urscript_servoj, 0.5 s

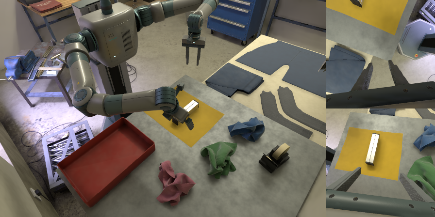R joints 85 27 -69 67 -78 95 -51, 716 -126 145, -13 42 -90, 99 7 -11, 128. L joints 105 58 -97 130 -80 89 12, 458 275 128, 0 0 -100, -86 -50 0, 52. Torso joints 659. Base. Camera 1134 -585 887, -51 45 -73, 70 71 -5
servoj([1.4780, 0.4743, -1.2013, 1.1697, -1.3589, 1.6560, -0.8859]) # right
rq_move(0) # right
servoj([1.8295, 1.0096, -1.6855, 2.2769, -1.4048, 1.5580, 0.2164]) # left
rq_move(152) # left
set_torso([0.659])
set_base([0.000, 0.000, 0.0000])

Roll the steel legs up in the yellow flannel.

servoj([1.6497, 0.3227, -1.4287, 1.0514, -1.4645, 1.6999, -0.8480]) # right
servoj([1.8301, 1.0100, -1.6849, 2.2767, -1.4037, 1.5578, 0.2159]) # left
set_base([0.000, 0.000, 0.0004])
